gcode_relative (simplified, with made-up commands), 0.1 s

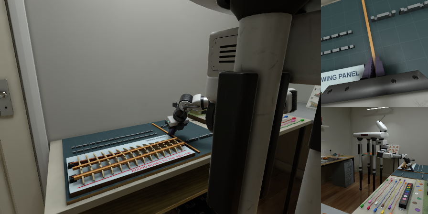R 716 -148 31, 52 0 -85, -1 -100 0, 7. Base. Camera -5 346 388, 84 -49 -24, -51 -86 0

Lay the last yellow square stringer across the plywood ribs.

G91 G1 X0.0 Y0.0 Z4.0 A0.0 B0.0 C0.0 S0.4
